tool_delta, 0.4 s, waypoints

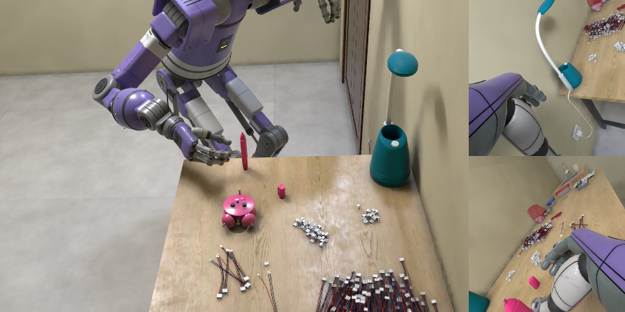R -94 821 1124, 95 31 -6, -6 0 -100, 43, tips 15 18 125, 23 76 126, 6 76 125, -10 40 66. L 157 600 1409, 0 100 0, -66 0 75, 96, tips 15 12 123, 21 -106 124, 4 -106 125, -13 -107 122. Camera 913, -5 60 80, 100 9 0

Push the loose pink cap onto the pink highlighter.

R498552565504443497501t500500500i500500500m500500500r500500500 L500500500
